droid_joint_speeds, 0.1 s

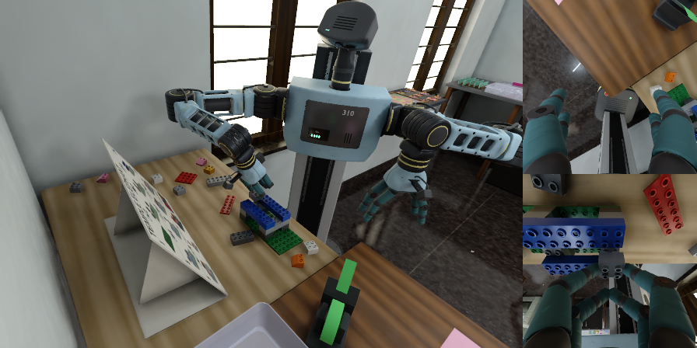R joints 81 72 -82 127 -64 90 4, 297 -193 101, -38 29 -88, -63 -77 2, 25, tips 19 -18 131, 19 23 132, -19 4 127, -19 -6 126. L joints 100 45 -83 108 -78 102 -14, 431 150 191, -1 0 -100, 19 -98 0, 112, tips 19 66 131, 19 -66 131, -19 -66 131, -19 66 131. Torso joints 555. Base. Camera 1041 -92 624, -84 -12 -53, -18 98 8

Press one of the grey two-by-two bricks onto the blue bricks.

[-0.02, -0.01, -0.01, 0.00, -0.03, -0.02, 0.00, 0.91, 0.000, 0.000, 0.000, 0.000, 0.000, 0.000, 0.000, 0.000, 0.000, 0.000, 0.000, 0.000, 0.00, 0.00, 0.00, 0.00, 0.00, 0.00, 0.00, 0.00, 0.000, 0.000, 0.000, 0.000, 0.000, 0.000, 0.000, 0.000, 0.000, 0.000, 0.000, 0.000, 0.000, 0.000, 0.000, 0.00]
